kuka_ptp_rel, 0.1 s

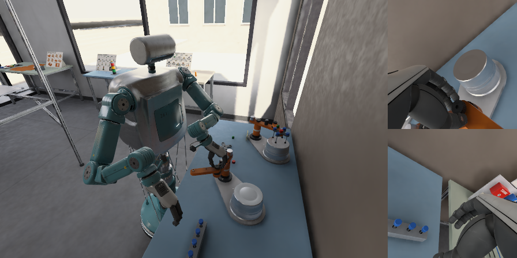R joints 14 41 6 119 32 -92 24, 450 -395 253, 0 0 -100, 98 -20 0, 59, tips 15 10 124, 21 84 125, 4 84 126. L joints 57 -1 -74 91 14 -109 92, 450 -40 198, 0 0 -100, -93 -36 0, 21, tips 15 -27 125, 21 -66 125, 4 -59 126. Torso joints 399. Base. Camera 761 -677 852, -49 70 -53, 83 56 -3

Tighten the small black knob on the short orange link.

R: GRIP(59.1)
L: PTP_REL {A1 0.21, A2 1.29, A3 -0.38, A4 1.49, A5 0.65, A6 1.90, A7 -2.31}
L: GRIP(3.9)
L: SET_thumb({thumb_x 0.5, thumb_y -6.8, thumb_z -1.5})
L: SET_index({index_x 0.0, index_y 4.1, index_z -1.0})
L: SET_middle({middle_x -0.1, middle_y -0.7, middle_z -1.2})
